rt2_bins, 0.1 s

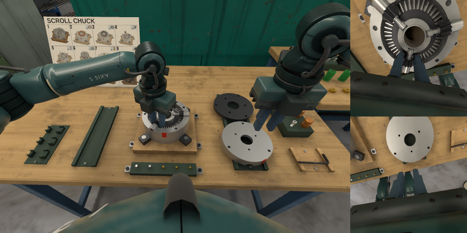R 358 -206 1040, 0 0 -100, -2 -100 0, 20. L 440 67 954, 1 0 -100, -49 -87 0, 24. Base. Head 2 47. Camera 109 2 1331, 68 2 -73, 3 -100 0

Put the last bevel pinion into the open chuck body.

0 128 128 128 128 128 128 208 128 128 128 128 128 128 165 128 128 128 128 128
